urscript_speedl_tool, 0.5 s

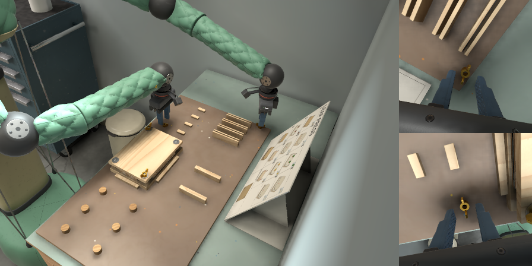R -115 835 958, 0 100 0, -50 0 -87, 32. L 277 835 964, 0 100 0, 16 0 99, 32. Base. Camera 888, 2 69 73, 100 -3 0

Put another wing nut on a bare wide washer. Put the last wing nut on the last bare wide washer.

speedl(in_tool([0.000, -0.001, 0.043, 0.00, 0.00, 0.00]), a=5) # right
rq_move(180) # right
speedl(in_tool([0.000, 0.000, 0.045, 0.00, 0.00, 0.00]), a=5) # left
rq_move(180) # left
set_base([0.000, 0.000, 0.000])
